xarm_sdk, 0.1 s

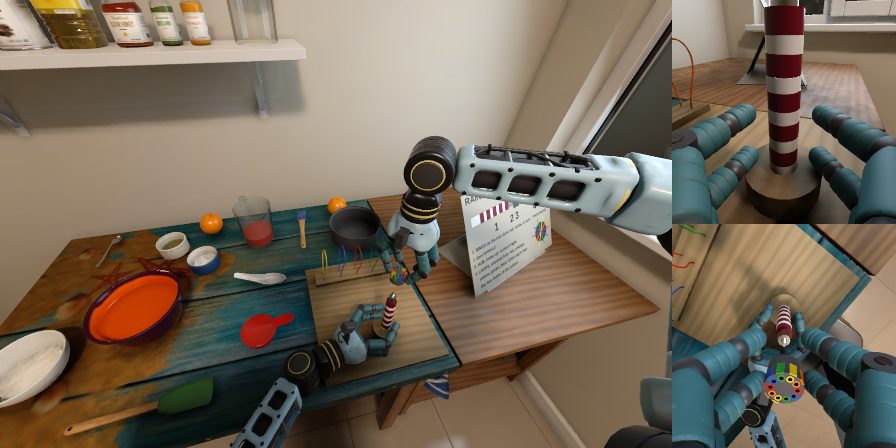R 424 -226 999, -1 0 -100, -82 -58 1, 24, tips 19 -20 131, 19 20 131, -19 21 131, -19 -21 131. L 411 -205 819, 32 -95 -2, -95 -32 0, 39, tips 19 28 131, 19 -28 131, -19 -28 131, -19 28 131. Base. Camera 136 -21 1388, 74 -17 -65, -22 -97 0
right.set_servo_cartesian([424.2, -225.5, 999.4, 179.7, 0.5, -54.8])
right.set_gripper_position(183)
right.move_thumb(18.6, -20.2, 131.3)
right.move_index(18.6, 20.0, 131.0)
right.move_middle(-18.6, 21.2, 131.1)
right.move_ring(-18.6, -21.2, 131.2)
left.set_servo_cartesian([410.6, -204.9, 819.2, 179.2, -88.8, -70.7])
left.set_gripper_position(300)
left.move_thumb(18.6, 27.7, 131.2)
left.move_index(18.6, -27.9, 131.4)
left.move_middle(-18.6, -27.9, 131.4)
left.move_ring(-18.6, 28.0, 131.4)
base.move(0.0, 0.0, 0.0)

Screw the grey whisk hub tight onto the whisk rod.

right.set_servo_cartesian([424.2, -225.5, 999.5, 179.7, 0.5, -54.8])
right.move_thumb(18.6, -20.6, 131.9)
right.move_index(18.6, 20.8, 131.7)
right.move_middle(-18.6, 14.9, 129.3)
right.move_ring(-18.6, -13.7, 129.3)
left.set_gripper_position(223)
left.move_thumb(18.6, 22.7, 131.2)
left.move_index(18.6, -21.9, 131.4)
left.move_middle(-18.6, -21.9, 131.4)
left.move_ring(-18.6, 22.0, 131.4)
base.move(0.0, -0.1, 0.0)
